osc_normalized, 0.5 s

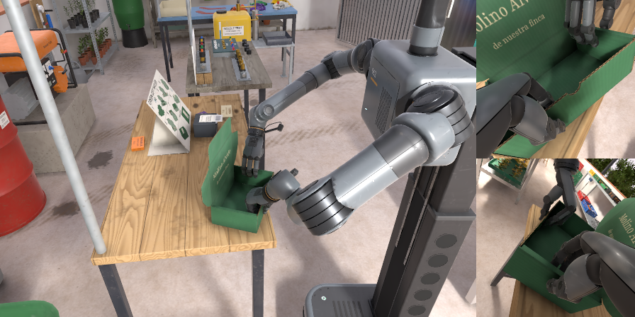R 452 -244 870, 3 6 -100, 26 96 7, 15, tips 16 39 123, 26 70 123, 6 71 123, -15 72 121. L 429 -60 837, -13 -17 -98, -89 46 3, 0, tips 17 -38 123, 24 -52 125, 6 -51 124, -13 -47 121. Base. Camera 451 848 1655, 5 -83 -55, -100 -4 -3

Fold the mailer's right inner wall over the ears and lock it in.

[-0.002, 0.000, 0.211, -0.069, 0.039, -0.001, 0.64, 0.002, -0.085, 0.011, 0.000, -0.028, 0.006, 0.000, -0.034, 0.006, -0.002, -0.023, -0.006, 0.000, 0.000, 0.000, 0.000, 0.000, 0.000, 1.00, 0.000, 0.000, 0.000, 0.000, 0.000, 0.000, 0.000, 0.000, 0.000, 0.000, 0.000, 0.000, 0.000, 0.000, 0.000]
